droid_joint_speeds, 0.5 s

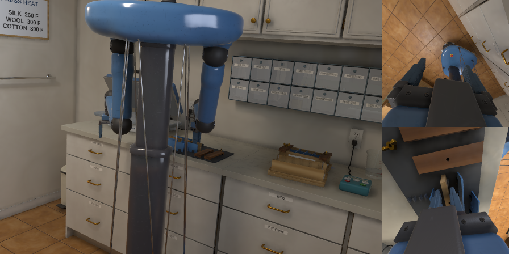R joints -12 14 91 0 -105 126, 508 -120 66, 0 0 -100, -91 40 0, 24. L joints 30 -14 127 0 -113 -15, 300 343 91, 0 0 -100, 26 -97 0, 94. Torso joints 824. Base. Camera -1530 -348 591, 97 13 -21, 15 -99 9

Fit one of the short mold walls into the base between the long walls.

[0.00, -0.01, -0.08, 0.00, 0.09, 0.00, 0.75, 0.00, 0.00, 0.00, 0.00, 0.00, 0.00, 0.00, 0.000, 0.000, 0.000, 0.000]
